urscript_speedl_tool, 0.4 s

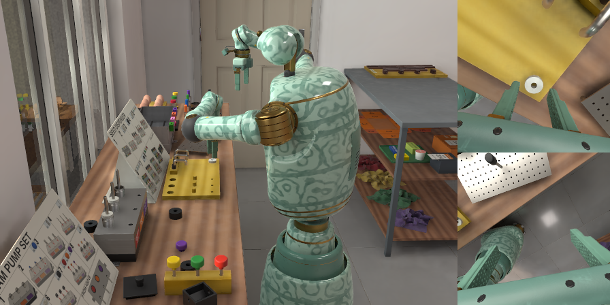R 56 554 2169, 0 100 0, 32 0 95, 110. L -69 768 1900, 0 100 0, -37 0 93, 44. Base. Camera 807, 0 37 93, 100 0 0

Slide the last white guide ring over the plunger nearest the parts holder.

speedl(in_tool([0.000, 0.000, 0.000, 0.00, 0.00, 0.00]), a=5) # right
rq_move(0) # right
speedl(in_tool([-0.001, 0.000, 0.057, 0.00, 0.00, 0.00]), a=5) # left
rq_move(153) # left
set_base([0.000, 0.000, 0.000])
